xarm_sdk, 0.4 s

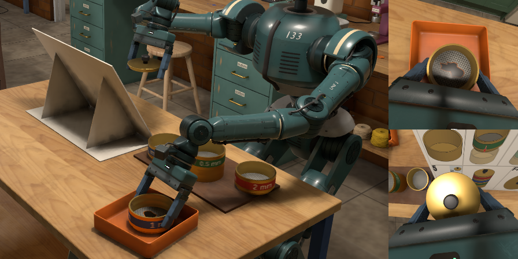R 463 -191 193, 40 10 -91, 26 -97 1, 102. L 748 213 32, 57 -2 -82, -3 -100 0, 102. Base. Camera 1451 1095 762, -62 -67 -42, -75 66 5
right.set_servo_cartesian([463.2, -190.8, 192.7, 179.4, -24.0, 15.3])
right.set_gripper_position(785)
left.set_servo_cartesian([748.3, 213.3, 32.0, 180.0, -34.4, -1.6])
left.set_gripper_position(791)
base.move(0.0, 0.0, 0.0)

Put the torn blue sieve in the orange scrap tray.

right.set_servo_cartesian([463.2, -190.8, 192.9, 179.4, -24.0, 15.3])
right.set_gripper_position(708)
left.set_servo_cartesian([748.3, 213.3, 30.0, 180.0, -34.4, -1.6])
left.set_gripper_position(850)
base.move(-0.1, 0.0, 0.0)
